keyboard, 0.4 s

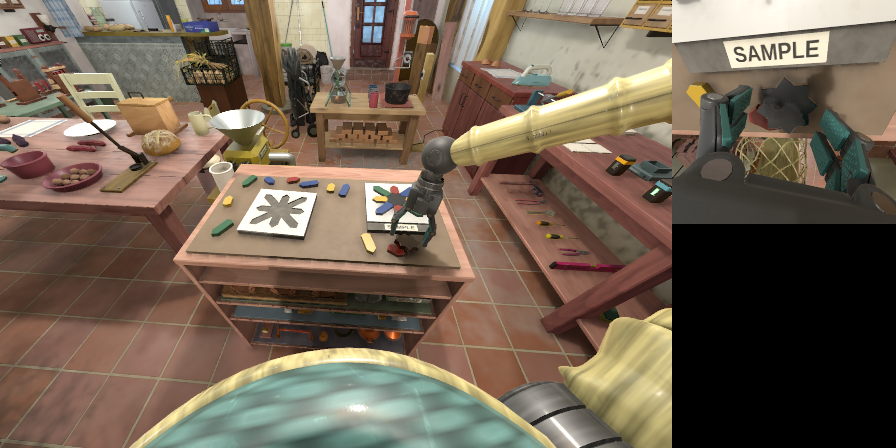R 216 487 444, -14 97 -19, 91 5 -42, 81. Head -9 45. Camera 553, 0 71 70, 100 0 0

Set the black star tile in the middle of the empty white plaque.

> f20 w1 k1
